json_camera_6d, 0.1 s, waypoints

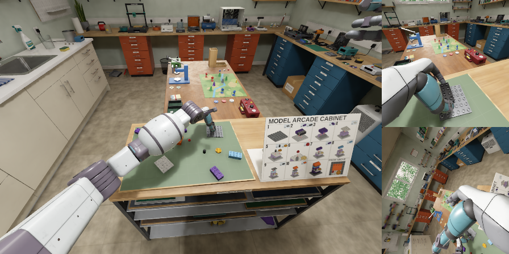R 382 -241 335, -74 -37 56, 65 -17 74, 119, tips 21 -14 152, 30 130 154, 6 130 155. L 123 -15 904, 47 63 62, 3 69 -72, 37, tips 22 -18 153, 22 -95 155, 9 -56 78. Camera 670, 0 -73 -69
{"right": {"position": [0.382, -0.241, 0.335], "rotation": [0.175, -0.912, -0.371, 0.652, -0.175, 0.738], "gripper": 0.119, "thumb": [0.021, -0.014, 0.152], "index": [0.030, 0.130, 0.154], "middle": [0.006, 0.130, 0.155]}, "left": {"position": [0.123, -0.015, 0.904], "rotation": [0.882, -0.360, -0.304, 0.034, 0.692, -0.721], "gripper": 0.037, "thumb": [0.022, -0.018, 0.153], "index": [0.022, -0.095, 0.155], "middle": [0.009, -0.056, 0.078]}}

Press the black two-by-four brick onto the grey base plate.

{"right": {"position": [0.383, -0.241, 0.333], "rotation": [0.175, -0.912, -0.372, 0.653, -0.175, 0.737], "gripper": 0.119, "thumb": [0.021, -0.014, 0.152], "index": [0.030, 0.130, 0.154], "middle": [0.006, 0.130, 0.155]}, "left": {"position": [0.124, -0.014, 0.911], "rotation": [0.876, -0.331, -0.350, -0.024, 0.695, -0.718], "gripper": 0.022, "thumb": [0.025, -0.053, 0.145], "index": [0.027, -0.061, 0.146], "middle": [0.009, -0.056, 0.078]}}
